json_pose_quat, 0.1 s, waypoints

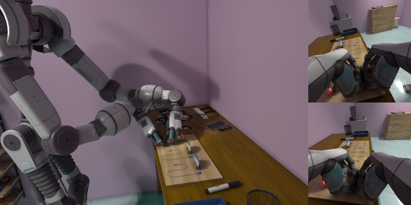R 568 66 8, 57 3 -82, 1 -100 -4, 0, tips 23 46 133, 29 67 136, 9 56 79. L 594 71 7, -35 -9 -93, -27 96 0, 0, tips 23 -49 132, 29 -65 136, 9 -55 79. Base. Camera 622 -949 535, -8 96 -28, 99 6 -8
{"right": {"position": [0.568, 0.066, 0.008], "rotation": [0.019, -0.955, 0.002, -0.296], "gripper": 0.000, "thumb": [0.023, 0.046, 0.133], "index": [0.029, 0.067, 0.136], "middle": [0.009, 0.056, 0.079]}, "left": {"position": [0.594, 0.071, 0.007], "rotation": [0.180, 0.132, -0.974, 0.022], "gripper": 0.000, "thumb": [0.023, -0.049, 0.132], "index": [0.029, -0.065, 0.136], "middle": [0.009, -0.055, 0.079]}, "base": [0.000, 0.000, 0.000]}

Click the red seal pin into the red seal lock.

{"right": {"position": [0.572, 0.066, 0.006], "rotation": [0.019, -0.955, 0.003, -0.296], "gripper": 0.001, "thumb": [0.027, 0.064, 0.124], "index": [0.031, 0.050, 0.124], "middle": [0.009, 0.056, 0.080]}, "left": {"position": [0.591, 0.070, 0.006], "rotation": [0.189, 0.132, -0.973, 0.023], "gripper": 0.001, "thumb": [0.027, -0.066, 0.123], "index": [0.031, -0.048, 0.125], "middle": [0.009, -0.056, 0.079]}}
